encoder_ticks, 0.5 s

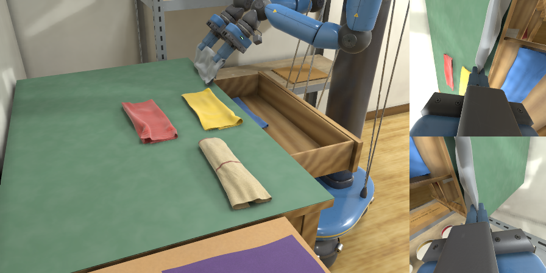R joints -2 -28 128 -2 -55 -87, 421 -214 877, 71 -1 -70, 70 -1 71, 6. L joints -56 -3 108 -37 -78 -36, 424 -66 878, 71 -1 -70, -70 2 -71, 4. Torso joints 687. Base. Camera 919 1103 1312, -31 -81 -50, -93 36 -2
2030,1729,3508,2021,1423,1062,6,1405,2014,3279,1627,1159,1640,4,687,0,0,2048

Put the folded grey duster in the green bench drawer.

1809,1731,3530,1848,1349,1306,5,1458,1919,3394,1664,1164,1585,6,687,0,0,2048
